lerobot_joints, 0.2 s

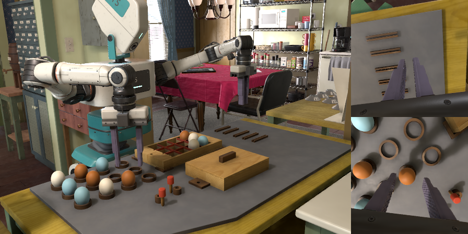R joints 122 47 -121 78 -68 88 -106, 526 -349 93, 0 1 -100, 77 64 1, 56. L joints 121 58 -105 89 106 -101 26, 471 360 138, 0 0 -100, 9 100 0, 16. Torso joints 282. Base. Camera 1308 -964 494, -66 70 -26, 73 68 -3
{"right_j1.pos": 122.4, "right_j2.pos": 47.1, "right_j3.pos": -121.4, "right_j4.pos": 77.7, "right_j5.pos": -67.6, "right_j6.pos": 88.3, "right_j7.pos": -105.6, "right_grip.pos": 43, "left_j1.pos": 121.1, "left_j2.pos": 57.6, "left_j3.pos": -105.4, "left_j4.pos": 88.9, "left_j5.pos": 106.0, "left_j6.pos": -101.5, "left_j7.pos": 25.5, "left_grip.pos": 12, "t1.pos": 282.4, "forward.pos": 0.0, "left.pos": 0.0, "turn_left.pos": 0.0}

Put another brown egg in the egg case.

{"right_j1.pos": 121.9, "right_j2.pos": 47.7, "right_j3.pos": -121.7, "right_j4.pos": 77.7, "right_j5.pos": -68.4, "right_j6.pos": 87.9, "right_j7.pos": -106.3, "right_grip.pos": 43, "left_j1.pos": 121.2, "left_j2.pos": 57.6, "left_j3.pos": -105.4, "left_j4.pos": 88.9, "left_j5.pos": 106.0, "left_j6.pos": -101.5, "left_j7.pos": 25.6, "left_grip.pos": 12, "t1.pos": 282.4, "forward.pos": 0.0, "left.pos": 0.0, "turn_left.pos": 0.0}
